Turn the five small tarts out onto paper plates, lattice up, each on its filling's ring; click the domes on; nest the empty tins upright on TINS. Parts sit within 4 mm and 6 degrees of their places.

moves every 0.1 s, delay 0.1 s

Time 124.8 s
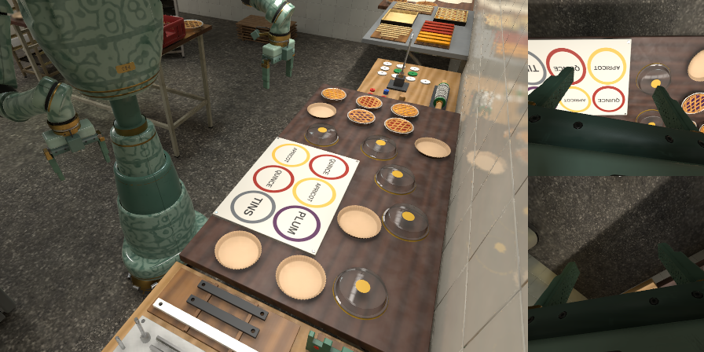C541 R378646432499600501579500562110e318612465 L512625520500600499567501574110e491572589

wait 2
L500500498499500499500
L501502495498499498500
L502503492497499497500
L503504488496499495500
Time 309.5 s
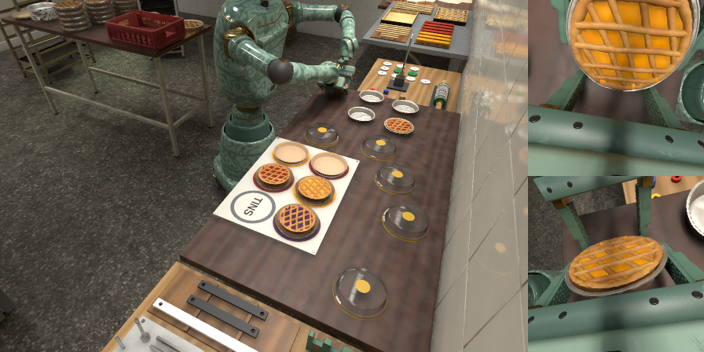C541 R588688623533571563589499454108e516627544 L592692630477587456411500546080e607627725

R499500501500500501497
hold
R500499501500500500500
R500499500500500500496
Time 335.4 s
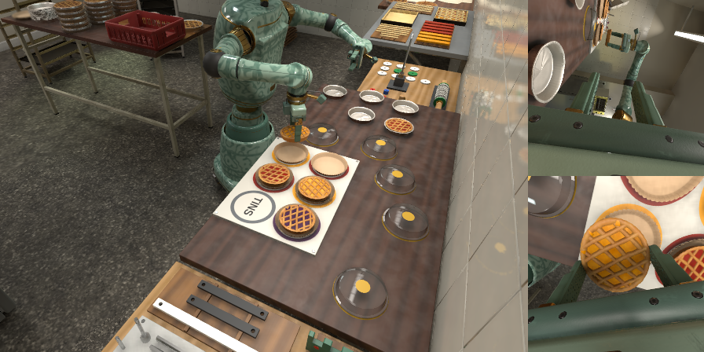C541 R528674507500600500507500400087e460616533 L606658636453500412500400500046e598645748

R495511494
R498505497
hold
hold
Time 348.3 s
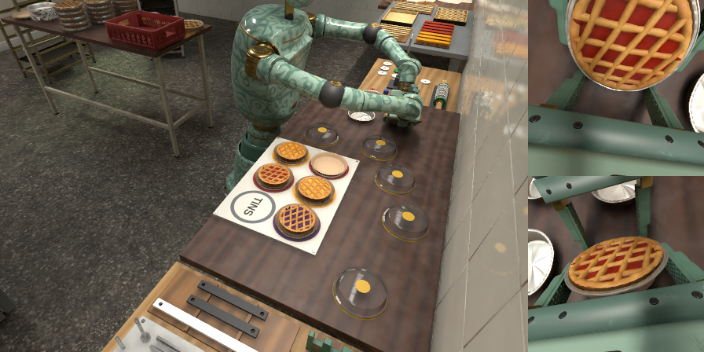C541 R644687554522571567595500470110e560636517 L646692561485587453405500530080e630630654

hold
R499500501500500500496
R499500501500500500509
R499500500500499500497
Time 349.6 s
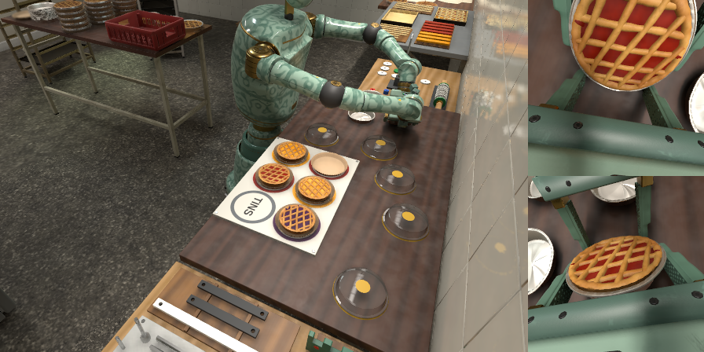C541 R644687553521570568595500470105e561636518 L647691562485587453405500530080e630629656

L503484520499498504504
L500481522498496510500
L496480520498494517500
R499496500 L491480515497490523500
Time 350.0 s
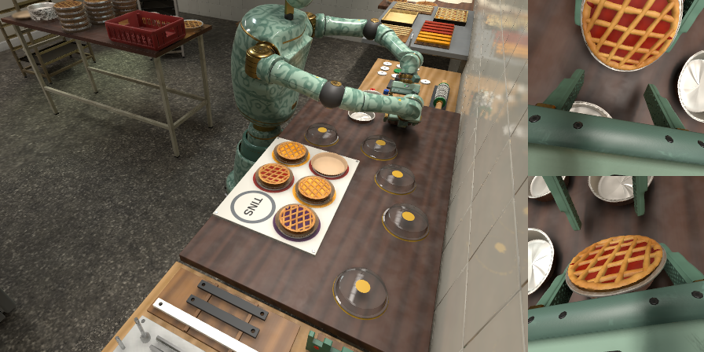C541 R644687554521570568595500470105e561636518 L647684571478584450404490526084e631627665

R499491499 L487481511496488528500
R496484501503501498500 L486481509495487531500
R492477504508502497500 L487481507495487531500
R486469509515503494500 L486480506495487531500
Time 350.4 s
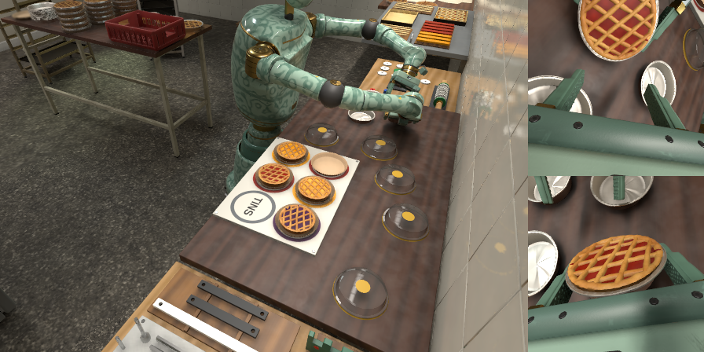C541 R643683554523568570595499469106e557635513 L643676575456566440413452510084e631632672

R480463514521505492500 L486480507495487532500
R475459519526506490500 L487480507495487532500
R473458522529506488500 L489480507495486532500
R474461520528506488500e463533483 L489479507495486532500e493515526
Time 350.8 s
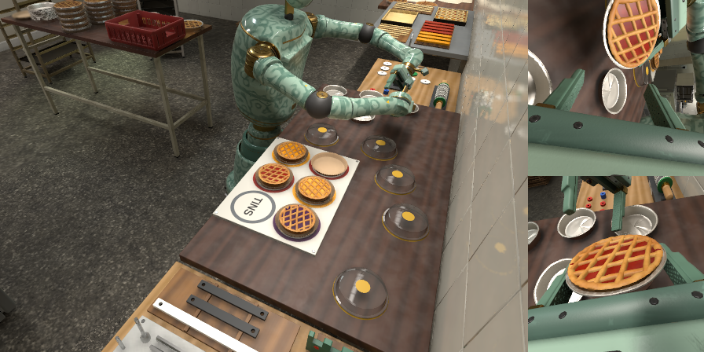C541 R634667561536539584592498461105e541644500 L637667578444538426444417500084e629640682

R477466516525505490500e470530491 L490480507495487531500
R483476511518503493500 L492482507495488527500
R490485507512502496500 L494485506496490523500
R495493504506501498500 L496489504497493517500
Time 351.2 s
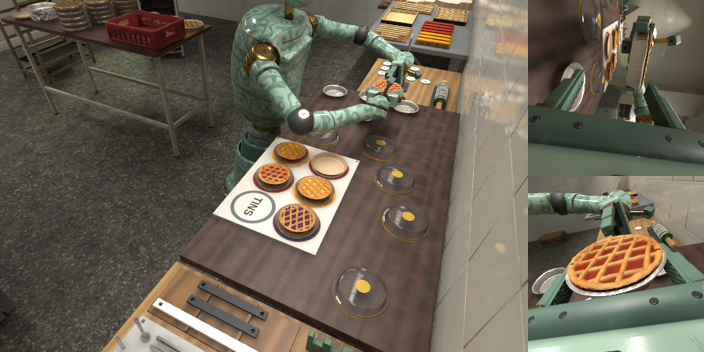C541 R626655567545507589589499454105e531654498 L634659581449509414485401498084e626645692

L497493503498495511500
L497497501499498506500
L498499501
hold
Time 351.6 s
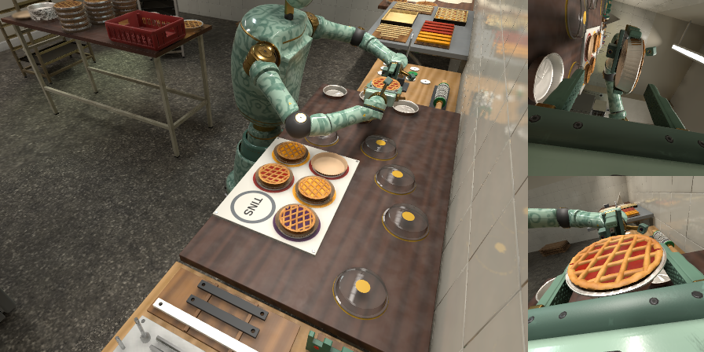C541 R625654568546503589589500454105e531655498 L633656582454500411501400500084e624647695

hold
R499499500499500500509 L498500496
L495500490
R500499500498500501500 L491500483
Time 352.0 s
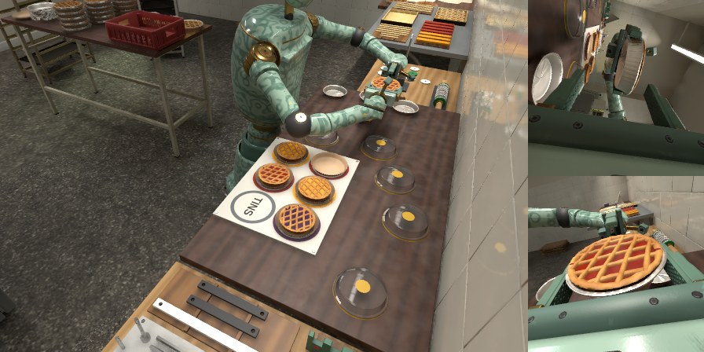C541 R625654568546504589589500454106e531654498 L632656580454500411500400500084e625647693

R500499501498500501500 L488500477499500499500
R499499501498500501500 L486500473
R499500500 L485500471
R499499500499500500500 L486501474
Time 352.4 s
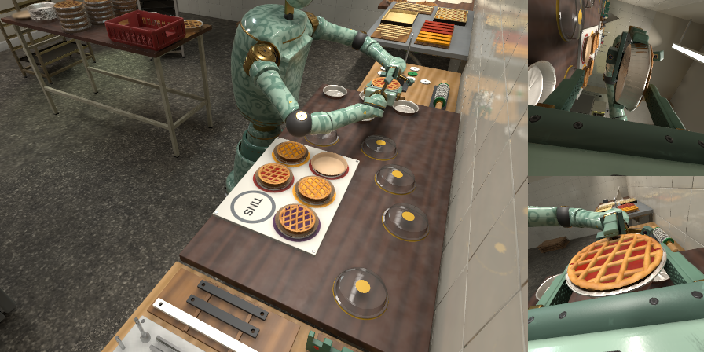C541 R626654568546507589589500454106e531652498 L626657569453500412500400501084e626650685

R499499500 L488502478
L492503485
L495503491
L497503496
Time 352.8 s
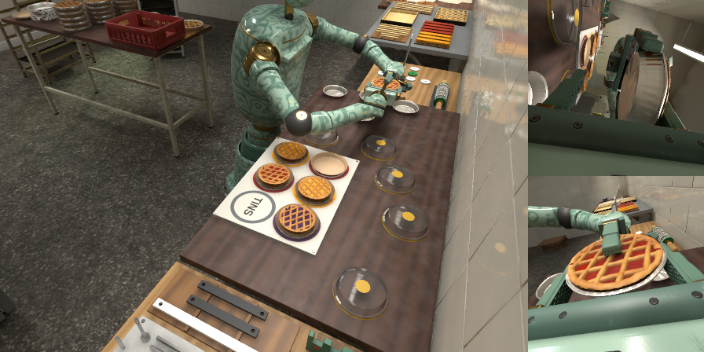C541 R625654568546508588589500454106e531652497 L623658562453500412500400501084e627651680

L498502498
R500498501501500502500 L498502500502499502500
R500498501503500505500 L498501501504499505500
R499498502506500510500 L497500502506500510500
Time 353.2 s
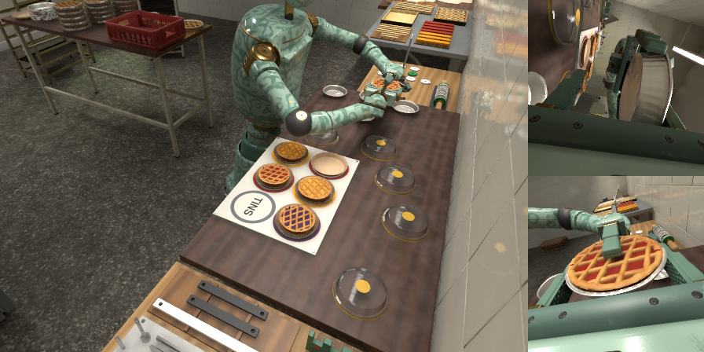C541 R625654568546507589589504454106e531652497 L622658562454500411504400499084e626652680

R499498502508500516500 L495500502508501516500
R498499501511500522500 L493499503511500522500
R498499501514499527500 L492498504514500527500e504486505
R498499502517499532500 L492496505517500533500
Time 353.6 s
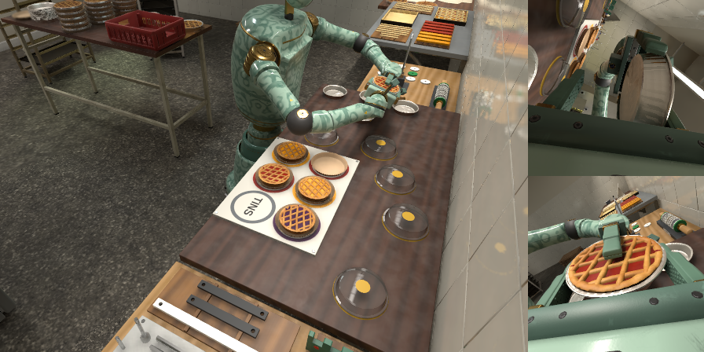C541 R625654568543507590582539458106e532650497 L620658563454499411534408483084e627648682

R499499501518500535500 L492494504518500536500
R498499501519500537500 L492492504518501537500
R498498501519500537500e502489498 L492490504519501538500
R498498501519500537500 L494489503519500538500
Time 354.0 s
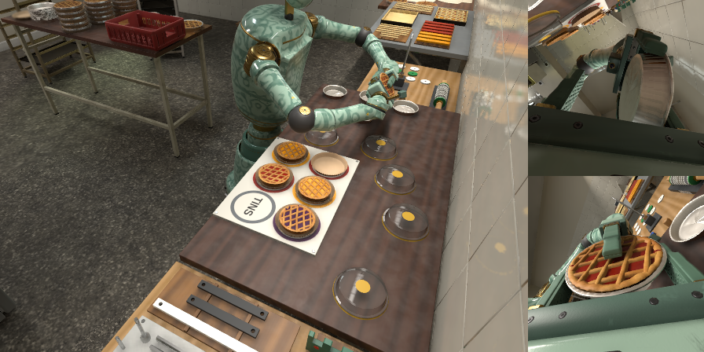C541 R624654569541503591546586476106e533646496 L617655564454500411576448461084e629641683

R498498501519499537500 L496488502519500538500
R499498501519499538500 L498488501519500538500
R499497501519500538500 L499488500518500538500
R499497501519500537500 L500488500518500538500
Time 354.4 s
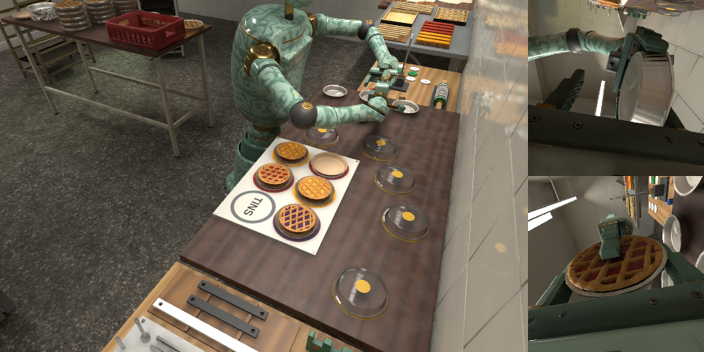C541 R624653569540499592491599505106e534643496 L616650565454500411588510455084e630633684

R499498500519500537509 L502488499518501537500
R500498500519499537500 L504489498519500537500
R500497500520499537500e502489499 L505490497519500538500e501476492
R500498500519500537500 L505491497518500538500e501478489
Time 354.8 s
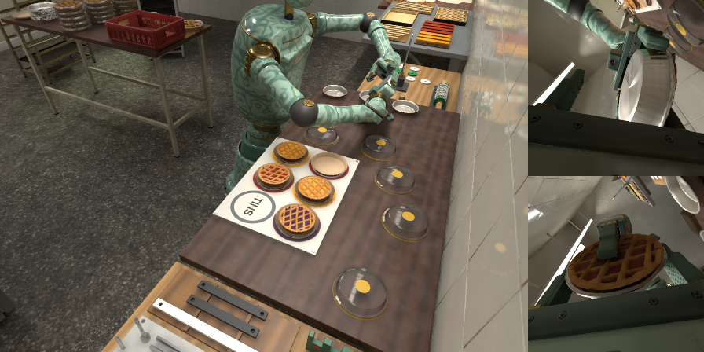C541 R624652569541494591440574532107e535640496 L617646564454500411566568466084e631623681

R500498500518500537500 L506492496518500537500
R500499500517499534500 L507494496517500534500
R500499500515499530500 L507495497514500530500
R500499500512500524500 L505497497511500524500
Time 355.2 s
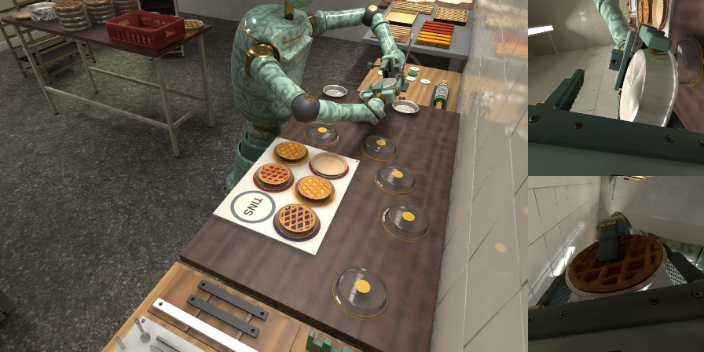C541 R625652569545493589414525545107e535636495 L621644562454500411522597489084e631616676

R500499500509500518500 L504497498509500519500
R500500500507500512500 L502498498506500513500
R499500500504500508500 L501498499503500508500
R499497501 L500498500501500503500
